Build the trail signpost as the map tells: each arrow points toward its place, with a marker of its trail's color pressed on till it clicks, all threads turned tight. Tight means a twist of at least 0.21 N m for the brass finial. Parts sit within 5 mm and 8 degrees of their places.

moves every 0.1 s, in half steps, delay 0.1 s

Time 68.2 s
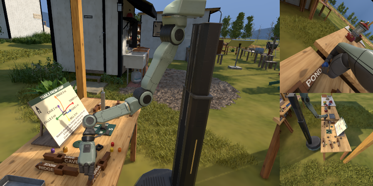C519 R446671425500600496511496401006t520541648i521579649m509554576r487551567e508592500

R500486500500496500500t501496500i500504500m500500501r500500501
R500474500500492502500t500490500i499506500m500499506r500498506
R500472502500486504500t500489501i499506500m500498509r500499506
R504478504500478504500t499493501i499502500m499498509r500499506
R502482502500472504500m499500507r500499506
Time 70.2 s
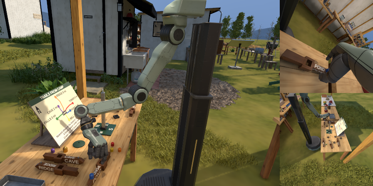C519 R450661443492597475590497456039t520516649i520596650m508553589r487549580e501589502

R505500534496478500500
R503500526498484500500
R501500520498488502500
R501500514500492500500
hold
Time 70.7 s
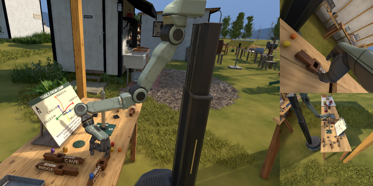C519 R451660451495595469596497474039t520516649i520596650m508553589r487549580e500589504

R500500502500500500500
R500500500
hold
hold
hold
R504516498
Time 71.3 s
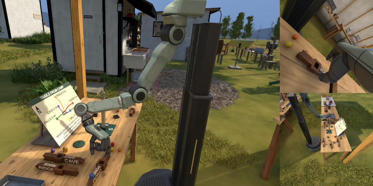C519 R451660452496595469597496475039t520516649i520596650m508553589r487549580e500589504

R506532498500498500500
R508544496
R510550496500498500500t500502500i500498500
R508548498t500505500i500495500
R504538498
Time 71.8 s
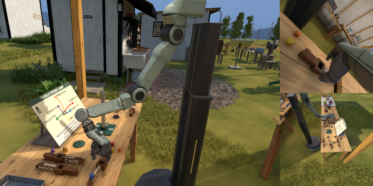C519 R453670451497595469597496476039t520516649i520596650m508553589r487549580e499588503

R502528500500500502500t500504500i500495500
R500518502t500504500i500495500
R500508500t500504500i500495500
R500502500t500504500i500495500
Rt500504500i499500500
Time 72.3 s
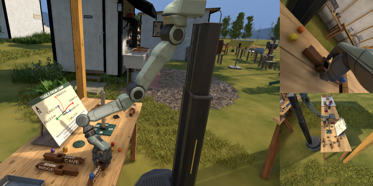C519 R453677451496595469597497477029t520523649i520589650m508553589r487549580e496586502

Rt501520496i502480496m500500499r500500498
Rt504541486i507459485m500500496r500500496
Rt507555475i511445473
R500496500m500500496r500500496
R500484504500502500500t508554475i506445472m500500496r500500497
R498468506500508500500t508551476i510442472m500500496r500500497
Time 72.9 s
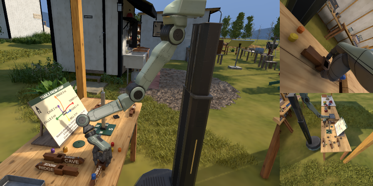C519 R453677451496595469597497477022t519529648i521589650m508553585r487549576e496586502

R496456510500516500500t507548478m500500496r500500497
R493450516500524500500
R491450520500530500500i512439472m500500496r500501497
R489452524498534500500
R487456524498536500500m500501497r500501497
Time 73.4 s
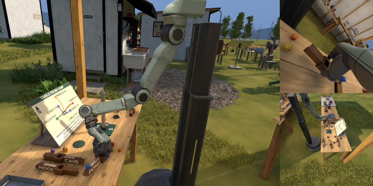C519 R451665455490595471591497459021t520532647i519591649m508553579r487549571e506592508

R487460524500538500500
R485462527500538500500m500501498r500501498
R483462529498536502500
R477462535498536502500
R471462539498536502500
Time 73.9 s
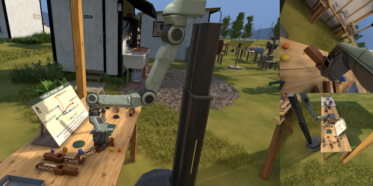C519 R447654462481595475573497432022t520532647i519591649m508554576r487550568e516597516

R464464543498536504500
R460464547498536506500
R460462551498536506500
R456462552498536506500
R450462554498536506500
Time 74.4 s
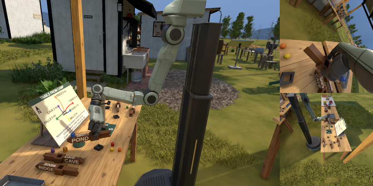C519 R436643475469593483542497409022t520532647i519591649m508554575r487551568e521599521

R446464558498536508500
R444464560498536508500
R444462562500536508500
R442462564502536510500
R440462564502536510500t505547478r500501500
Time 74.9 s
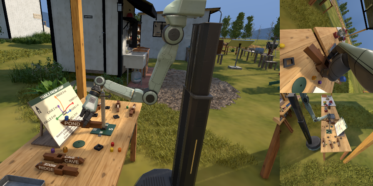C519 R422633490460591492512496401022t520532647i519591649m508554575r487551568e520599524

R442462564502536510500
R448462564502536508500
R456462562502536506500
R464462561502538506500
R474464557502538506500
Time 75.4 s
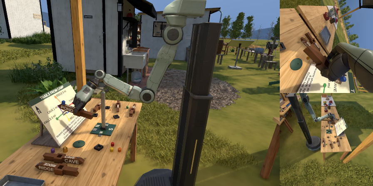C519 R405622511453588510474497404022t520532647i519591649m508554575r487552568e516598527

R482464553502536504500
R490464552502536500500
R498464550502538500500
R504466548500538500500
R510466548500536498500
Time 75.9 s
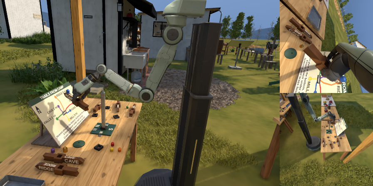C519 R401612527458587527441497419022t520532647i519591649m508554575r487552568e516597528

R518464547498536498500
R522464545498536498500
R526468543498536498500
R530468543496536496500
R536468543496536496500
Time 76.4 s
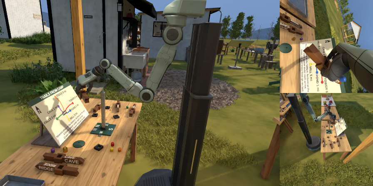C519 R406602541471588537417496445022t520532647i519591649m508554575r487552568e517598529

R539466541494536498500
R543468540494536498500t504547478i512439471
R549468540494536496500
R553468538492534496500
R553468536492534498500
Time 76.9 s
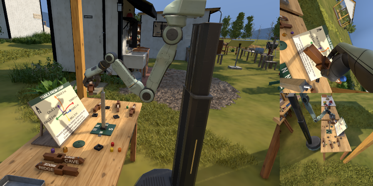C519 R419593553487591538403496477022t519532647i519591649m508554575r487552568e517598530

R551472534492532498500
R547476530494528498500
R541480524494522498500
R533484517496518498500
R524490513498512498500
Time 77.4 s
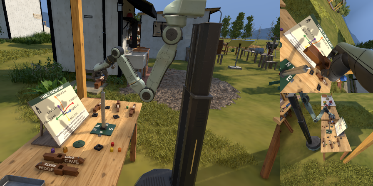C519 R433586561498594533400495506022t519532647i519591649m508554575r487552568e518598532

R514492509498508498500
R506496504
hold
R500500498
hold
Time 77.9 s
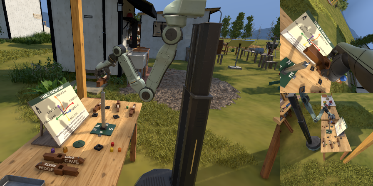C519 R436585564501595531401496513022t519532647i519591649m508554575r487552568e517598532

hold
hold
R505508482
R509518464
R512526456500500500500
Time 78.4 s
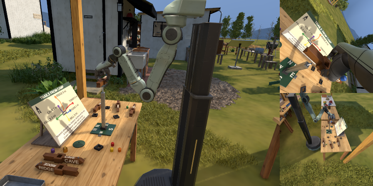C519 R437586561501595531401497513022t518532647i519591649m508554575r487552568e518598531

R510530454
R507538470
R502542488
R500540498
R500534500
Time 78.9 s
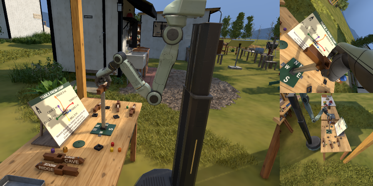C519 R439596553501595531401497513022t518532647i519591649m508554575r487552568e529601527

R500524500
R502516500
R502512500
hold
Rt506545479
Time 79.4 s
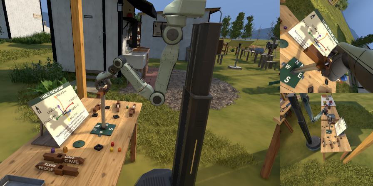C519 R439602553501595531401497513021t518533647i519593649m508554575r487552568e534602526

hold
R502500498t506542481i511441476
R502512498496500500500t505536486i510447481r500500499
R502522500492500500500t504529490i508453486m500500499
R502520502486498501500t503523493i507459490r499501499
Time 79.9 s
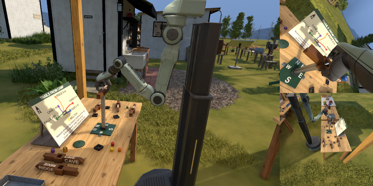C519 R439603553501596529401497513022t518533647i519592649m508554575r487552567e535602526

R504514502478498503500t502516496i505466493
R506514504470500503500t502516496i505470494
R506516504466498501500t501515496i504472494m500500501
R506518504466498503500t501514497i504474495r500499501
R508518504466498503500t501513497i503475495
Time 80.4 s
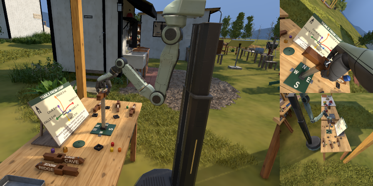C519 R438607554497600505401497513024t519529648i519590650m508554575r486553566e535602528

R508518504464498503500i503476495
R508518504464498503500t502512497
R508518504466498503500t502512498
R508518504466498503500
R508520504466500505500t501511498i503477496
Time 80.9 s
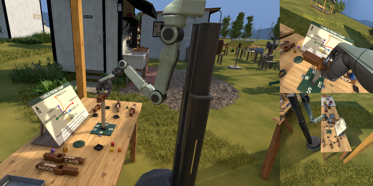C519 R438612555494596473401497513024t519529648i519591650m508554575r486552567e536602531

R508526504466500503500
R506552502476498501500
R506580500486498501500
R506596498
R506600498
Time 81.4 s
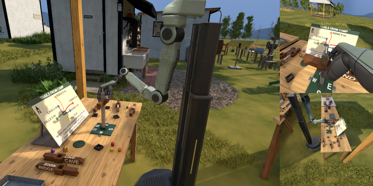C519 R438625555491587452401497512024t519529648i519590650m508554575r486552567e538602532

R506600498
R506602498
R506602498
R506600498
R506590496
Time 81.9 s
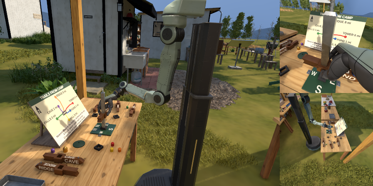C519 R438652555491587452401497512024t519529648i519590650m508554575r486552567e541602529

R506578496
R506562498
R506548498
R506532498
R506520498
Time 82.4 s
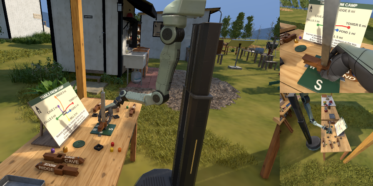C519 R438669555491587452401497513024t519529648i519590650m508554575r486552567e539602531

R506512498
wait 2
Rt500508498i503483497
R506502496t500503499i501494499
Rt500499500i500501500
R504500498
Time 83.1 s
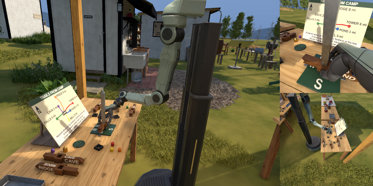C519 R438671555491588453401497513025t519529648i519591650m508554575r486552567e539602531

Rt500498500i500499500
R502496500i500499500
R502486508500504500500t500496500i500501500
R503474518500508500500m500500501r500500501
R503468524498514500500t500493501i500502500m500499505r500498504
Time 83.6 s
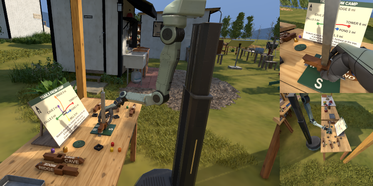C519 R439669556491588453401497514029t519526648i519595650m508554575r486552567e540602530

R503468528498522500500t500494501i501502500m500498508r500499506
R501472528498528500500i501500500m500498509r501499506
R499476526498532502500t501497500i501498500m500500507r501499507
R499480526498534502500m500501506
R499484526500534500500r500499504
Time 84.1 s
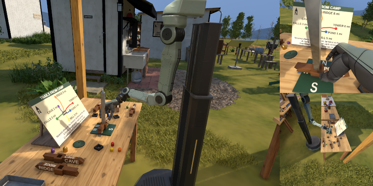C519 R439661563480587454407497536035t519519649i520596650m508552585r487550575e544603527

R495488526500534500500r500499502
R489492530498536502500m500500501
R483496535498536502500r500500501
R477498539500534502500
R468500545500534502500
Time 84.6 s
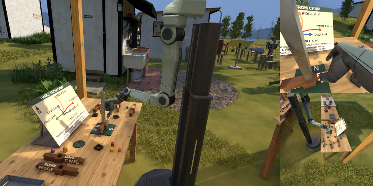C519 R436658572465585462424497565036t520518649i520594650m508553589r487548579e548603523

R460506551498534504500
R458508553498534504500
R462510549500534502500
R468512547500536502500
R472512543500536502500
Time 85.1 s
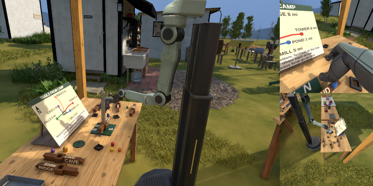C519 R425660586452584474449497586036t520518649i520594650m508553589r487549580e541602528

R472510541500536502500
R475510537500534502500
R479510533502532502500
R481508529502528502500
R485506523500522502500
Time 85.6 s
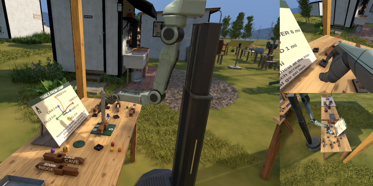C519 R417663598444582491480497598036t520518649i520594650m508553589r487549580e532601532

R489504518500518500500
R494502512500514500500
R496502508500510500500
R498502504
hold
